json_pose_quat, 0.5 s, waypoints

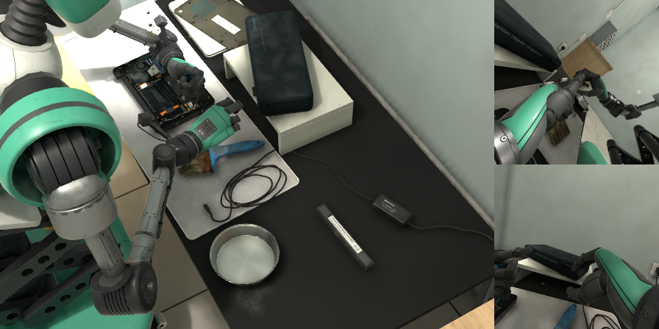R 533 52 146, 57 48 -67, 79 -7 61, 32, tips 15 23 125, 24 70 125, 6 70 125, -10 40 66, -21 39 59. L 470 168 130, -65 -76 3, -76 65 -2, 0, tips 67 -94 80, 23 -42 60, 6 -41 60, -12 -35 47, -29 -43 56. Camera 126 -988 1412, 24 56 -79, 88 -47 -6
{"right": {"position": [0.533, 0.052, 0.146], "rotation": [0.054, 0.610, 0.680, 0.404], "gripper": 0.032, "thumb": [0.015, 0.023, 0.125], "index": [0.024, 0.070, 0.125], "middle": [0.006, 0.070, 0.125], "ring": [-0.010, 0.040, 0.066], "little": [-0.021, 0.039, 0.059]}, "left": {"position": [0.470, 0.168, 0.130], "rotation": [0.649, 0.285, -0.636, 0.306], "gripper": 0.000, "thumb": [0.067, -0.094, 0.080], "index": [0.023, -0.042, 0.060], "middle": [0.006, -0.041, 0.060], "ring": [-0.012, -0.035, 0.047], "little": [-0.029, -0.043, 0.056]}}

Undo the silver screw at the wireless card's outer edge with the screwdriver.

{"right": {"position": [0.534, 0.052, 0.145], "rotation": [0.053, 0.610, 0.680, 0.403], "thumb": [0.015, 0.023, 0.124], "index": [0.024, 0.069, 0.125]}, "left": {"position": [0.490, 0.154, 0.124], "rotation": [0.585, 0.397, -0.562, 0.429], "thumb": [0.065, -0.096, 0.079], "index": [0.023, -0.045, 0.056], "middle": [0.005, -0.044, 0.056], "ring": [-0.012, -0.037, 0.046], "little": [-0.029, -0.044, 0.055]}}
